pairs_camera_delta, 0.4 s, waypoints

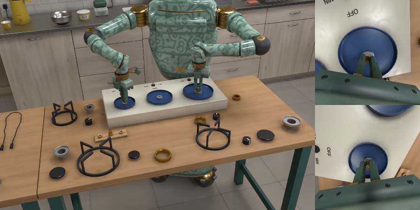R -167 -31 1672, 4 84 54, 65 39 -65, 13. L 214 -92 1743, 4 84 54, 96 13 -26, 13. Base. Camera 947, -4 -85 -53

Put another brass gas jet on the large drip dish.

R: position x=+0 y=+2 z=-3 rotation rx=+1.3 ry=+42.3 rz=+27.4 grip=-13 | L: position x=+0 y=+4 z=-3 rotation rx=+1.3 ry=+42.5 rz=+27.3 grip=-13 | base forward=+0 left=+0 turn_left=+0.0
